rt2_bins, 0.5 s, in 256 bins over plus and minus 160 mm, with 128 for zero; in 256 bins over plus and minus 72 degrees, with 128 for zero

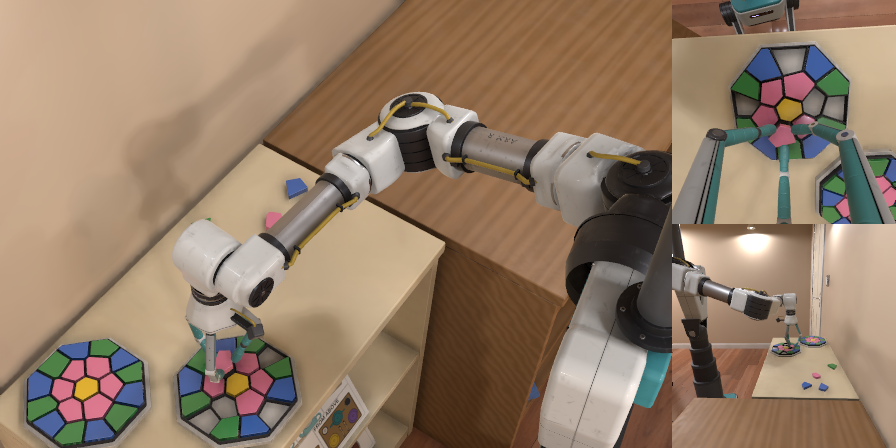R 561 16 41, 1 0 -100, 67 74 1, 26, tips 0 -20 199, 16 9 199, -17 10 199. Base. Camera 54 676 1418, 26 -57 -78, -90 -43 1

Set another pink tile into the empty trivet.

0 128 128 124 128 128 127 239 128 128 128 129 127 128 128 127 128 128 128 128
